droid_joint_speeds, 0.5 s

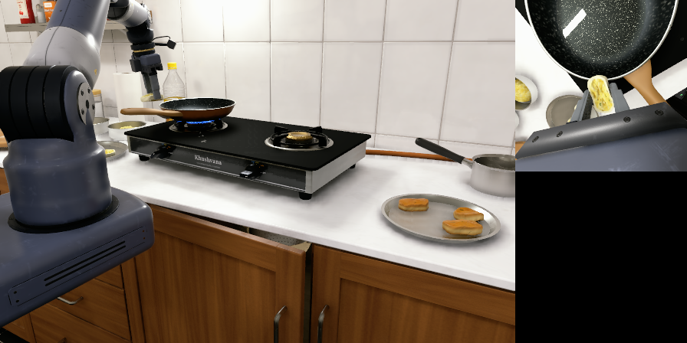R joints -39 59 37 -6 79 -124, 583 387 1069, 13 -3 -99, -28 -96 -1, 35. Torso joints 590. Base. Camera -238 -602 1242, 76 56 -33, 58 -81 -1

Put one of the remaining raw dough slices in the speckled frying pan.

[0.29, 0.21, -0.37, -0.03, 0.23, 0.41, 0.60, 0.000, 0.000, 0.000, 0.000]
